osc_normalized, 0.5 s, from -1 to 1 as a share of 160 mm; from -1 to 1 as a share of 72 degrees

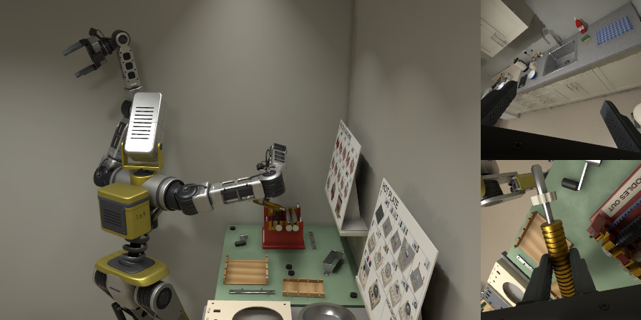R 366 -333 1072, -41 6 -91, 90 -11 -42, 23. L -22 277 1624, -78 47 -42, 59 31 -75, 110. Base. Camera -1197 -1330 1806, 78 55 -29, 58 -82 -1

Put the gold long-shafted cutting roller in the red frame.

[0.126, 0.019, 0.014, -0.019, 0.097, 0.545, 1.00, 0.000, 0.000, 0.000, 0.000, 0.000, 0.000, -1.00, 0.000, 0.000, 0.000]
